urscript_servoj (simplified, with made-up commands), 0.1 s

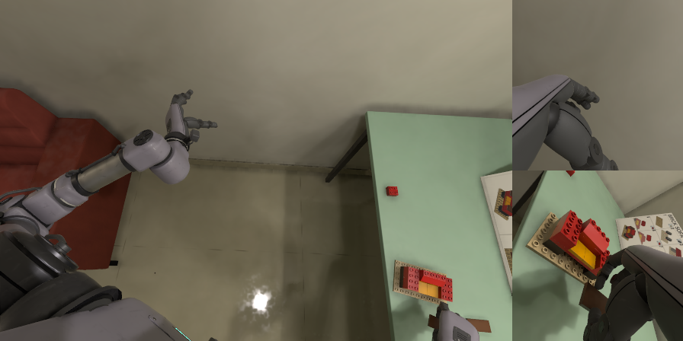R joints -29 35 107 -4 -40 21, 359 -483 57, 8 -35 -93, 100 4 7, 14, tips 15 25 108, 23 65 110, 5 44 68, -12 41 60, -27 39 55. L joints -19 48 131 159 68 -53, 462 401 247, 83 -5 -56, -23 -94 -25, 96, tips 15 12 123, 26 -106 124, 5 -106 125, -16 -106 122, -40 -102 103. Torso joints 525. Base. Camera 206 31 832, 30 20 -93, 56 -83 0
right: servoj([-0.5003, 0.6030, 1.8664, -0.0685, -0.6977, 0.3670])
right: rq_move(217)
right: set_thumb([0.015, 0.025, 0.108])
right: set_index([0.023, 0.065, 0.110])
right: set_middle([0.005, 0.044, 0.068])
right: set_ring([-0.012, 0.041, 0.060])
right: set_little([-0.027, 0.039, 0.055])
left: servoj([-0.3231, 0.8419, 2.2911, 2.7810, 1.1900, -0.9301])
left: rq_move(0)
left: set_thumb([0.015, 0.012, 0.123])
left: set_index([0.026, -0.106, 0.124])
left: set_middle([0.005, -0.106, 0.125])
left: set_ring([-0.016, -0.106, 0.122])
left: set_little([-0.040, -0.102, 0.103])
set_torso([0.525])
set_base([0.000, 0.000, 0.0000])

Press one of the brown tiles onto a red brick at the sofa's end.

right: servoj([-0.5236, 0.7722, 1.8796, 0.3093, -0.5414, 0.0048])
right: rq_move(255)
right: set_thumb([0.016, 0.028, 0.107])
right: set_index([0.023, 0.063, 0.108])
right: set_middle([0.005, 0.044, 0.067])
right: set_ring([-0.011, 0.041, 0.060])
left: set_index([0.026, -0.105, 0.124])
set_base([0.000, 0.000, 0.0002])
